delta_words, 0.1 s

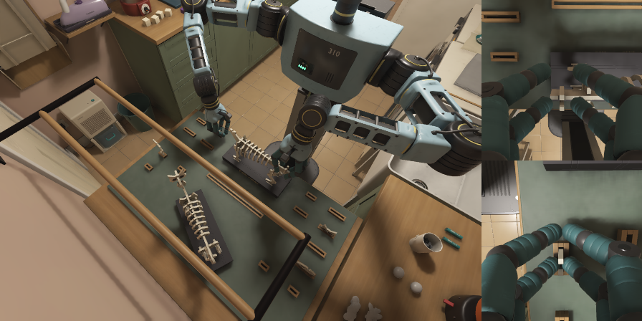R -74 733 557, 19 97 -16, -63 0 -78, 0, tips 19 -7 131, 19 8 131, -19 8 132, -19 -10 132. L 146 606 313, -17 96 -21, -78 1 63, 18, tips 19 17 131, 19 -17 131, -19 -17 131, -19 17 131. Base. Camera 1661, 1 87 49, 100 -1 0

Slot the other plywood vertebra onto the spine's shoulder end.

R up 1t500501499i500497498m500495497r500504498 L right 5 up 22 near 20 tipaway 1 ccw 7 close 1t500499500i500500499m500500500r500500500 B500500500
